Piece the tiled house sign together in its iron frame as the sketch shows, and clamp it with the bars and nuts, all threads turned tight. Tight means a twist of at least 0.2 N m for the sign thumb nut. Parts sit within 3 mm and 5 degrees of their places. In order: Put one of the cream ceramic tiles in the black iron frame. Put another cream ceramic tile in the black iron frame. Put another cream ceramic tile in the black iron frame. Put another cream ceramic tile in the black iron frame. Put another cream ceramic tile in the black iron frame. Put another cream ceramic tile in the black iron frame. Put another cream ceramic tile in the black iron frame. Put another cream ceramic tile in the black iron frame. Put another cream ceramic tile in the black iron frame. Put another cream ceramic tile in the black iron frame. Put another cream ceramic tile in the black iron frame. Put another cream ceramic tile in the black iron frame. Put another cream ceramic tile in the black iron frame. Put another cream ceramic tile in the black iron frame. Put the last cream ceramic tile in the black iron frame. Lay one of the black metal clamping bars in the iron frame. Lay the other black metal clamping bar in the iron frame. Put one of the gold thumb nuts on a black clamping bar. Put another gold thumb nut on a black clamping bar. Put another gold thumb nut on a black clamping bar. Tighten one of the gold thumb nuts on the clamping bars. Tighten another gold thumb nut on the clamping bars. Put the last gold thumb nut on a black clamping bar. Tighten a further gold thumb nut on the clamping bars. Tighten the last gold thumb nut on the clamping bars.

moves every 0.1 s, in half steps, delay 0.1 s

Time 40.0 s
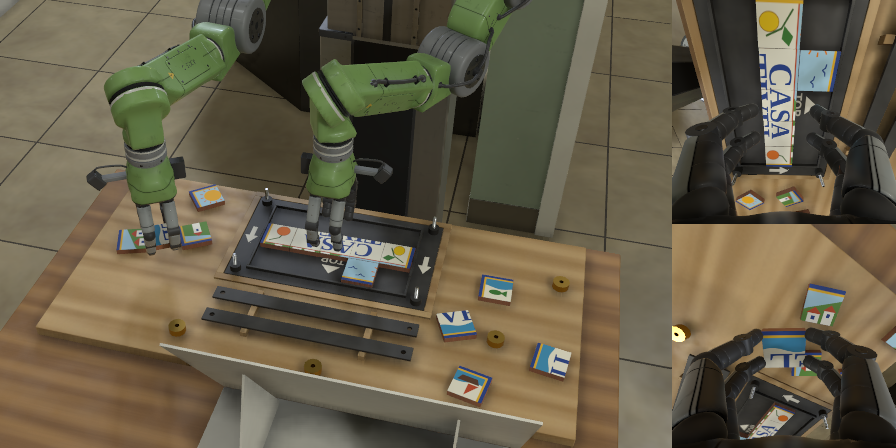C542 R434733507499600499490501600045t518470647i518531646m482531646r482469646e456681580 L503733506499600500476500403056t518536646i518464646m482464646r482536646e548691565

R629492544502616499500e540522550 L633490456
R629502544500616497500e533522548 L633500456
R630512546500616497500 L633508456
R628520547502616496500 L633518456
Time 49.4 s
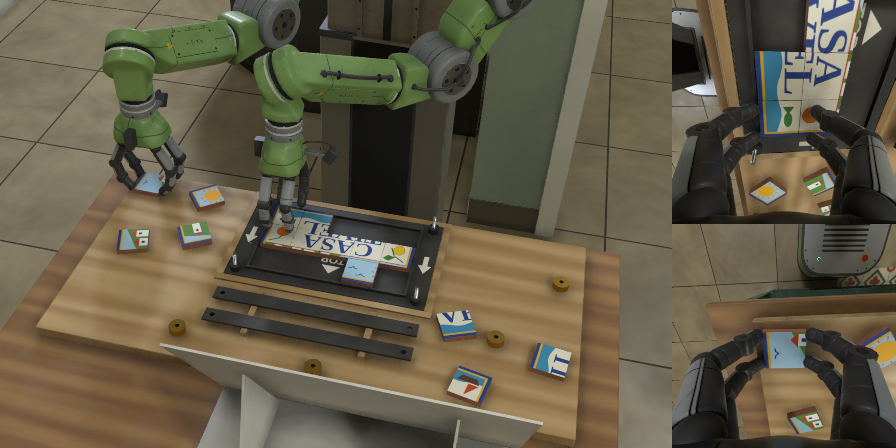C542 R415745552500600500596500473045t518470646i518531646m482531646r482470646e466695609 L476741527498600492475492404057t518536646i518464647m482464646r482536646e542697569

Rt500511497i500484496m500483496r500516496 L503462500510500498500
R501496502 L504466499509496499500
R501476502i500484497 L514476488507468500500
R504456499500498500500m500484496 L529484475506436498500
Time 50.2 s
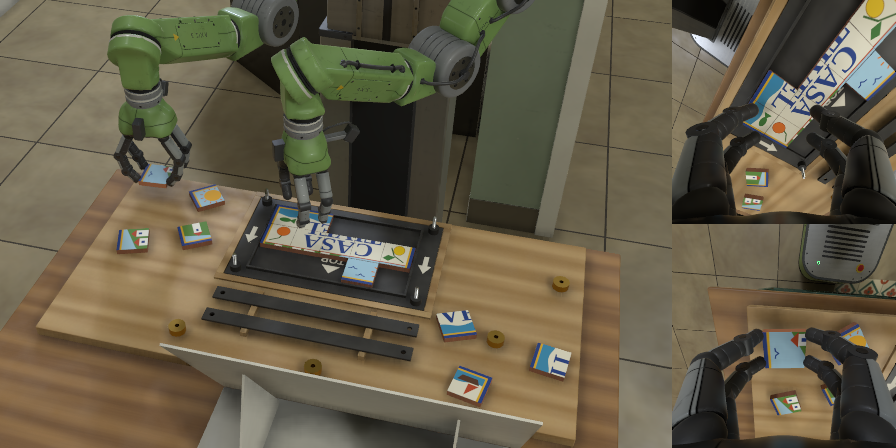C542 R422737546500600500600500493045t518471646i518531646m482531646r482470646e465693608 L488731515500600500551500414057t518536646i518464647m482464646r482536646e543692564

R593476430500446500500 L580488432499394498500
R601478425500446500500 L580490432499394498500
R605482424499446498500 L578494433499394498500
R605486424500446497500 L578500433499394498500
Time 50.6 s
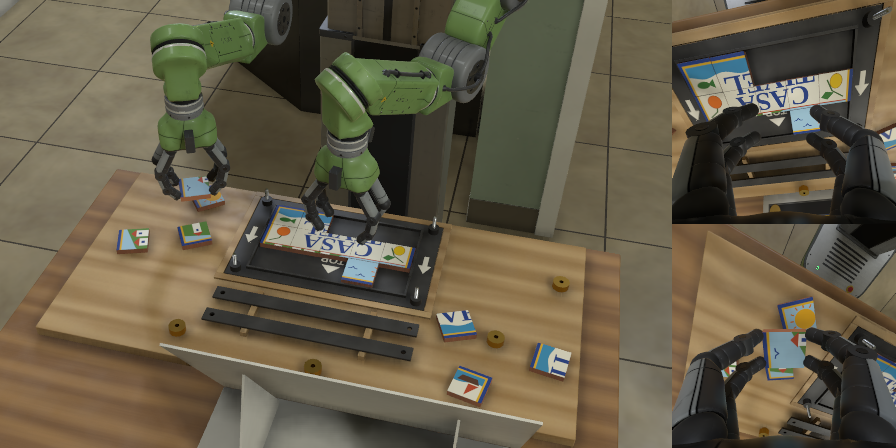C542 R443733531499600500595501532045t518471646i518531646m482531646r482470646e463691602 L505729501500600500597500476057t518536646i518464647m482464646r482536646e546693560

R603492423500446497500e501474446 L578506433499394498500
R604498422499446498500 L578510433500394500500
R605506424498446497500 L576514435500394500500
R605512424498446497500 L578518433499394498500
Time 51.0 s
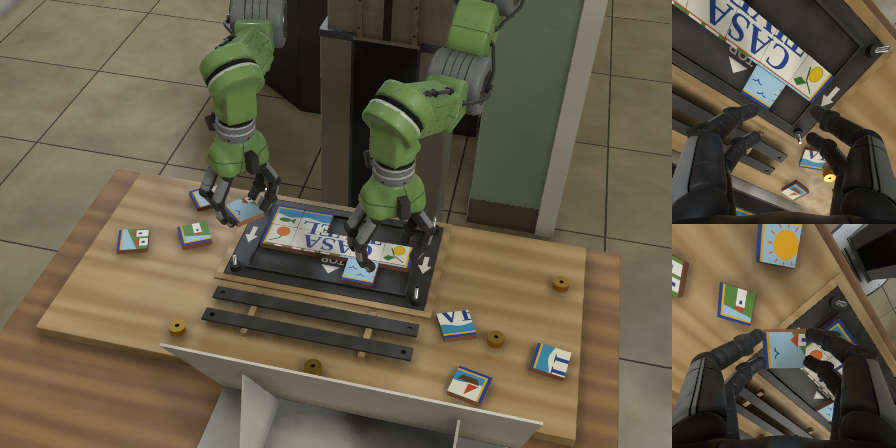C542 R464733514499600501575500566045t518471646i518531646m482531646r482470646e465687589 L521731486499600501585500552057t518536646i518464647m482464646r482536646e549696553

R603516423498446497500 L578516433499394498500
R601520425496446498500 L575512436499394498500
R591520434496448498500 L566506444499394498500
R574518446499450498500 L556504454499398498500
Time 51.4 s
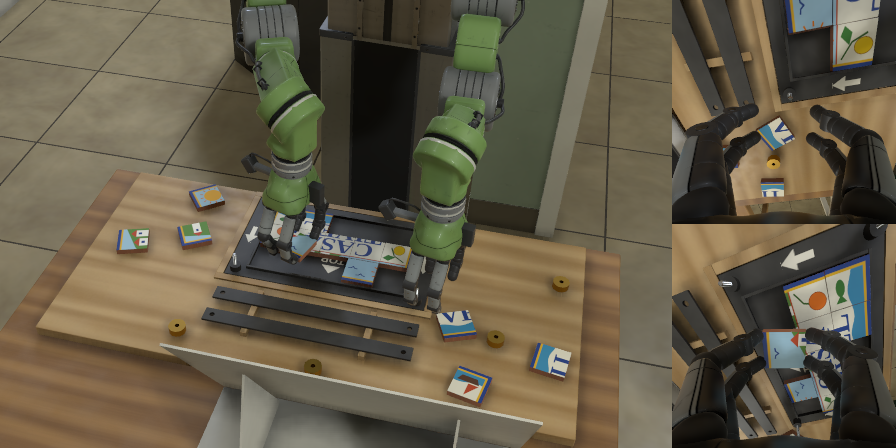C542 R485737498499600501544499590045t518471646i518531646m482531646r482470646e471686573 L537734472500600501524499597057t518536646i518464647m482464646r482536646e552697543

R551512465499462498500 L537514469497424500500
R528506481496476498500 L519526485497454500500
R510502493 L506520498497478500500
hold
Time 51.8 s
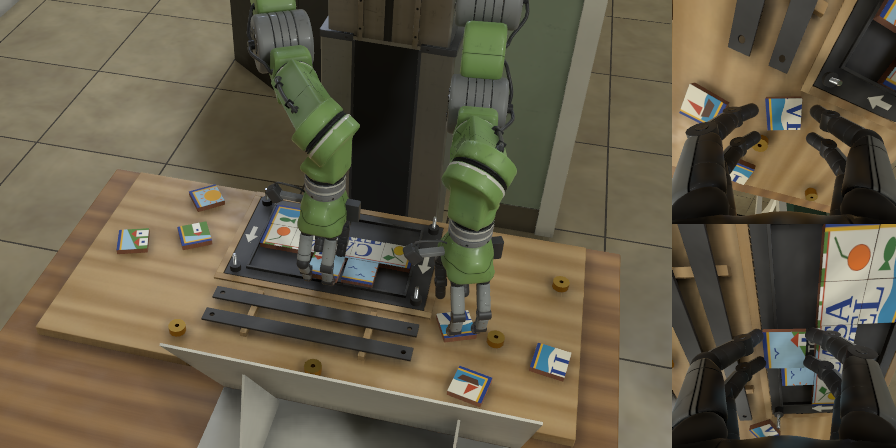C542 R493740493499600501525500597045t518471646i518531646m482531646r482470646e475684568 L543739467500600500484500599057t518536646i518464647m482464646r482536646e553697541

R498496501499500498500 L498498504499500498500
hold
hold
R498500501
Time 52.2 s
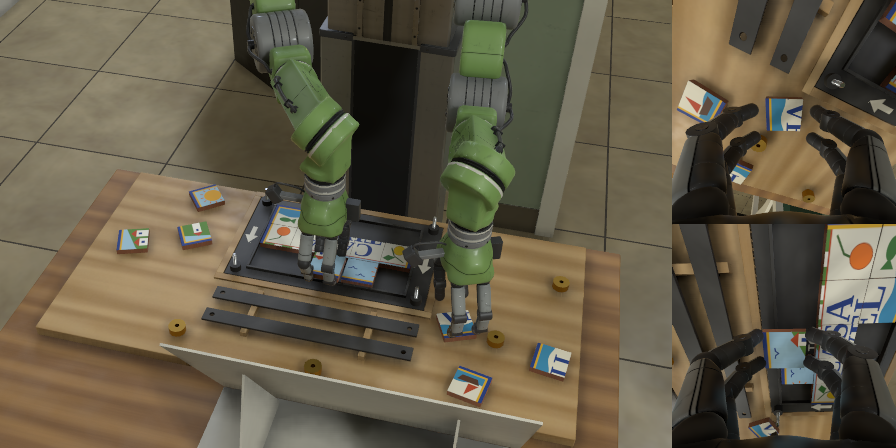C542 R493739493500600500525500597045t518471646i518531646m482531646r482470646e475684567 L542739467500600500484500599057t518536646i518464647m482464646r482536646e553697541

hold
R495498503
R495498503 L496498505
hold
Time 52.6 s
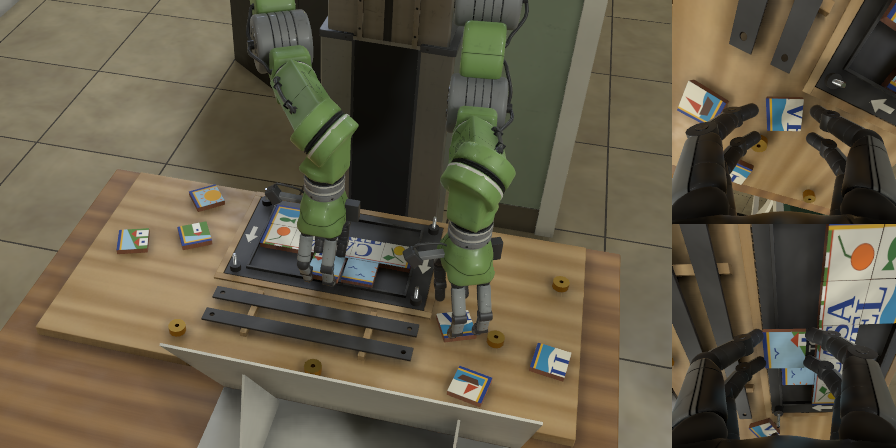C542 R493739493500600500525500597045t518471646i518531646m482531646r482470646e474684568 L542739467500600500484500599057t518536646i518464647m482464646r482536646e553697541

hold
hold
R498502501500498500500 L498516501
R498508501500496500500 L497532500
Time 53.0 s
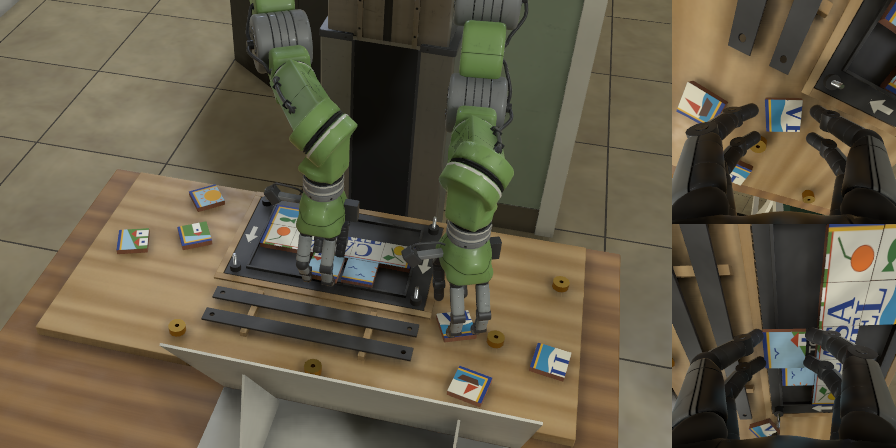C542 R492740493500600500525500597045t518471646i518531646m482531646r482470646e474684567 L542740467500600500484500599057t518536646i518464647m482464646r482536646e553697541

R500514503 L498534501
R500516503 L498524501
R500512503 L500512503
R501506502
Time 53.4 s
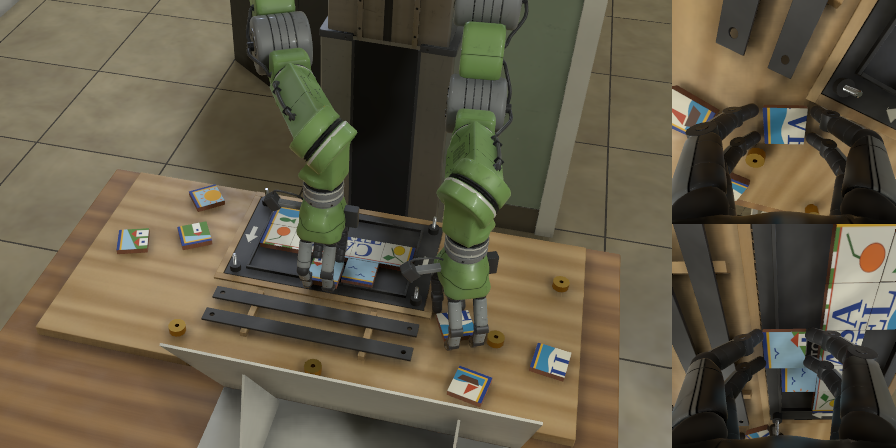C542 R492743493500600500523500597045t518471646i518531646m482531646r482470646e474685567 L542745467500600500484500599056t518536646i518464646m482464646r482536646e553698542

hold
R501502502 L500502503
Lr500502500
Lr500502501
R500502503t500508499i500488498m500488498r500512498 Lt500497500i500502500m500503500r500498500
R500502503500498500500t500503499i500496499m500496499r500504499 Lt500495500i500505500m500505500r500495500
Rt500499500i500501500m500501500r500499500
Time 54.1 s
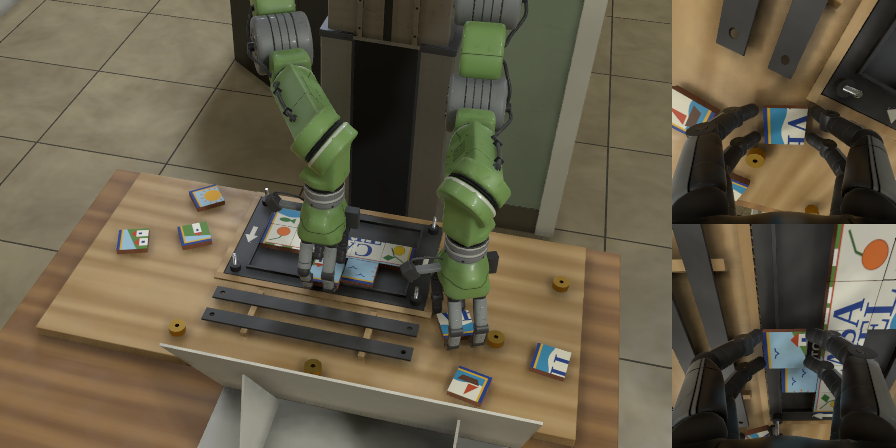C542 R493743492500600500523500597046t518470646i518532646m482531646r482470646e474685567 L542745467500600500484500599054t518534647i518464646m482465646r482535646e553698542

Rt500499500i500501500m500501500r500499500 Lt500496500m500505500
Rt500498500i500502500m500502500r500498500 Lt500497500i500505500r500496500
Rt500498500i500502500m500502500r500498500 Lt500495499i500507499m500507499r500493499
Rt500496500i500504500m500504500r500496500 Lt500489498i500516497m500515497r500485497
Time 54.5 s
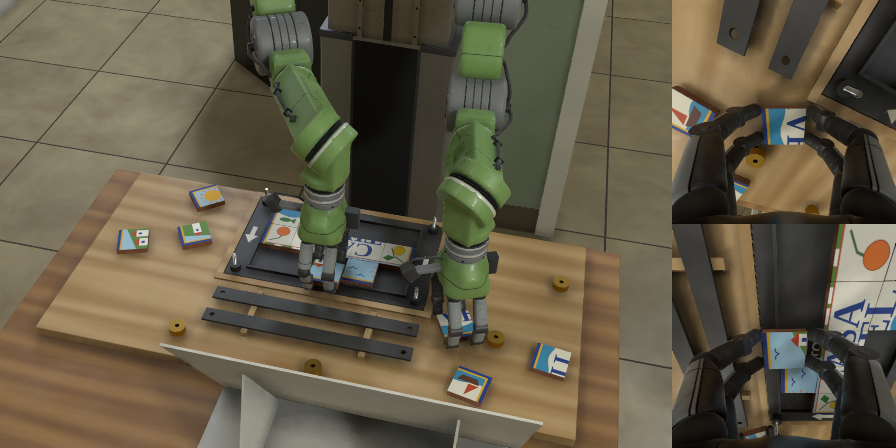C542 R493743492500600500523500597050t518468646i518534646m482534646r482468646e474685567 L542745467500600500484500599048t518531647i518467646m482468646r482532646e553698542

R498496501510502498500i500503500m500503500r500497500 Lt500484496i500522494m500522494r500478494
R500492503518502495500t500497500i500501500m500502500 Lm500522494
R504492512514500495500 Lt500487496i500520495m500520495r500481495
R504496524r500499500 Lt500489497i500517496m500517496r500484496
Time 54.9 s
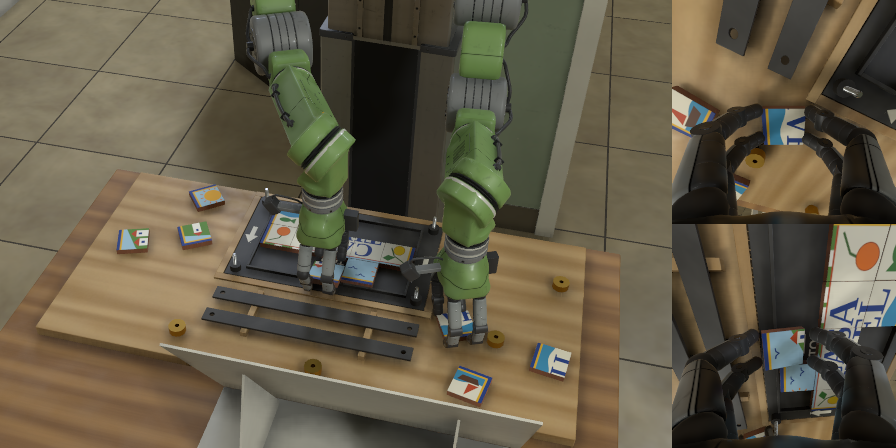C542 R493743493502600509523491597056t518465646i518536646m482536646r482465646e475682564 L542745467500600500484500599045t518530646i518469646m482470646r482530646e553698542

R505498528t500499500 Li500515496m500516496r500485496
R506498525 L501498504t500490498i500514497m500515497r500486497
R504500519 L500478503
R501496509 L498454504500506500500m500514497
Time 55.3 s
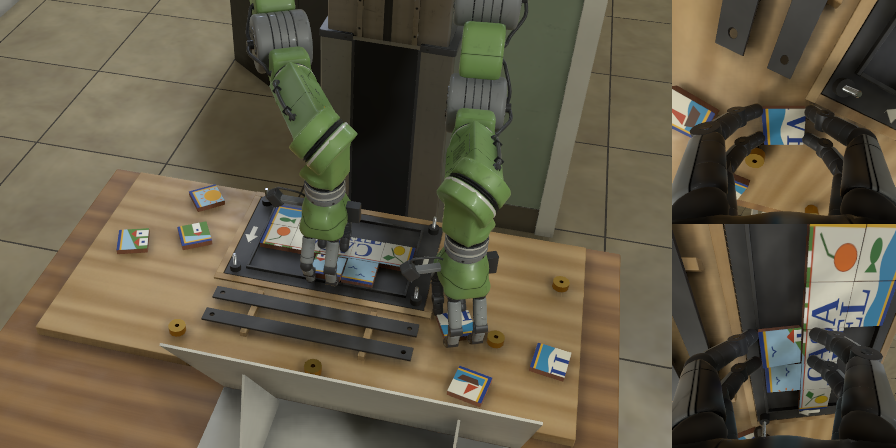C542 R494742498503600509523491597057t518464646i518536646m482536646r482464646e474684568 L542744467500600500484500599045t518530646i518469646m482470646r482531646e553698542

R501484504497500502500 L492442513500534500500i500513497
R496470505491502504500 L483448529500564500500t500491497r500487497
R477470509490514502500 L472466544500588500500
R453478513492530503500 L464484557502602499500
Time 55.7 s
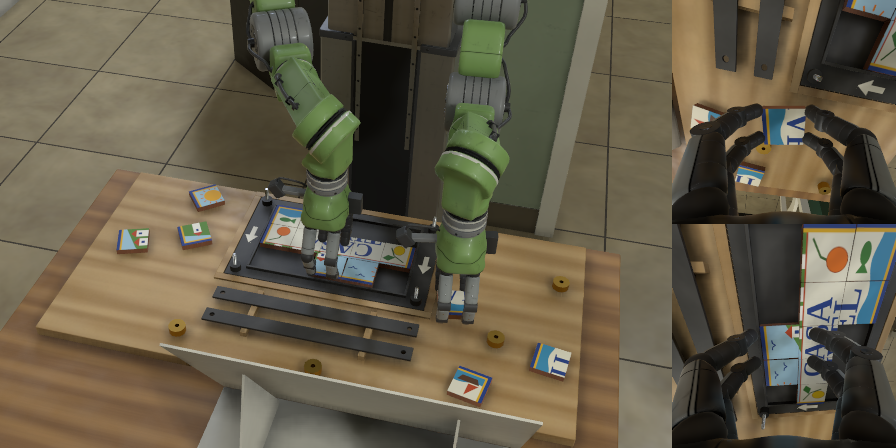C542 R493738499501600504527496596057t518463646i518536646m482536646r482464646e474684571 L539734472500600499525501597045t518530646i518469646m482470646r482531646e552698544

R425480518494540502500 L457496564502606499500t500489498i500515497m500516496r500485497
R403476521494546502500 L452498568502606499500t500487497i500518496m500519495r500482496
R385476524497548502500 L453494569502608499500i500519495m500520494r500480495
R378478524501548502500 L454488571502608499500r500481495
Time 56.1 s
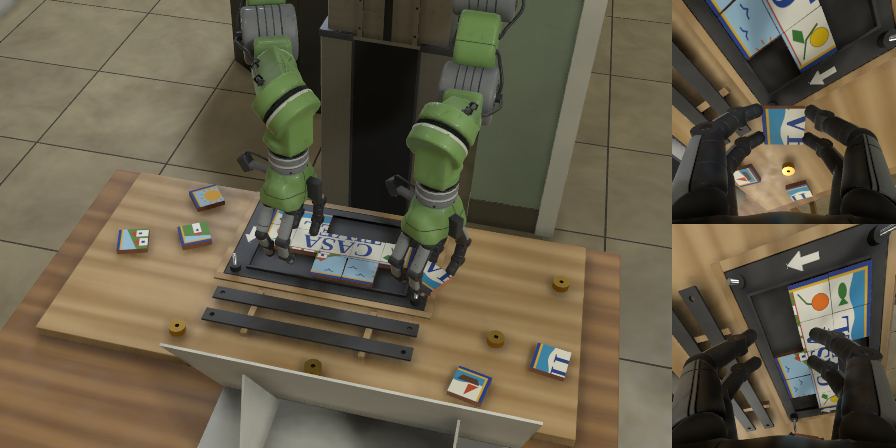C542 R474733503500600499556501583057t518463646i518536646m482536646r482464646e467686579 L530733485501600499586500551045t518530646i518469646m482470646r482530646e551699555

R376484525503548500500 L456490570501606502500t500488497i500517496m500518495r500483496
R373492525501548502500 L456494570501606502500t500489497i500516496m500517496r500484496
R373502525501548502500 L456502570502608499500m500516496
R373508525501548502500 L455506568502608499500r500485496
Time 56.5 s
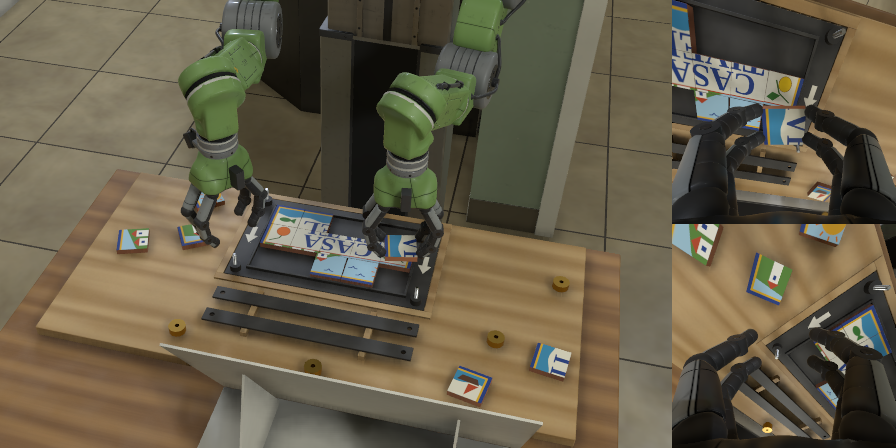C542 R447731508501600500581500558057t518463646i518536646m482536646r482464646e460686582 L520732500500600499597499475045t518530646i518469646m482470646r482531646e552697565

R373518525501548502500 L455510568503606500500i500515496
R376524525501548502500 L456514570503606500500
R392526524501548502500 L456518570501606502500
R411522519500546503500 L458522569501606502500
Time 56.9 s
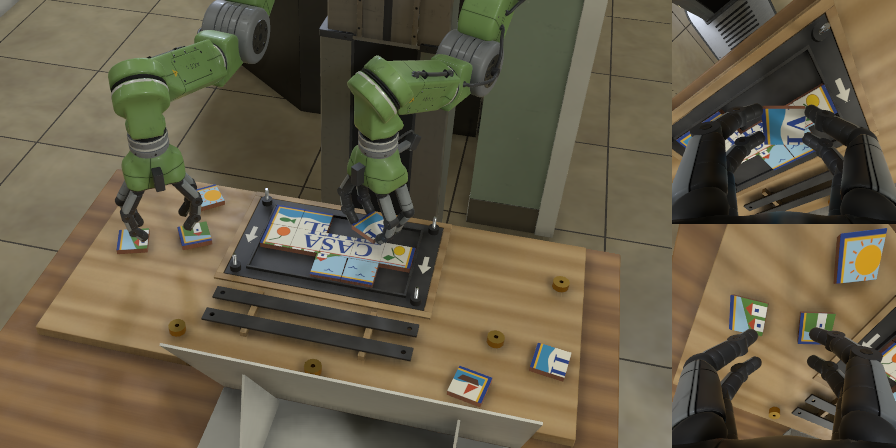C542 R422736513501600500596499526057t518463646i518536646m482536646r482464646e453688582 L510735514500600500551500414045t518530646i518469646m482470646r482531646e555696573

R439516514500534503500 L462520561500606500500
R464508508500520503500 L471516549500600500500
R486504505500510503500 L481512535501576502500
L489508520501546502500
